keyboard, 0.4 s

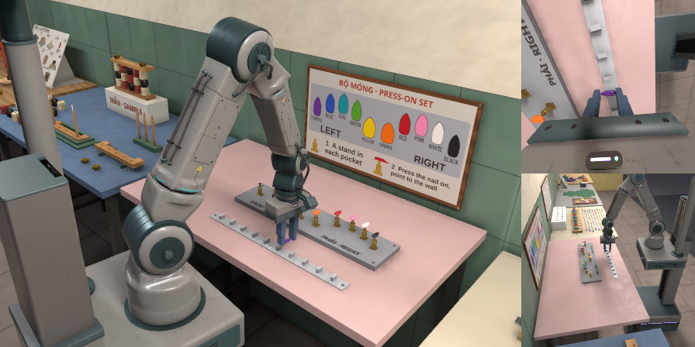R 71 711 1045, 0 100 0, -78 0 -62, 28. Base. Camera 1581, 0 45 89, 100 -1 0

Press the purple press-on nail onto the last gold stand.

> a19 r30 w80 q3 x28
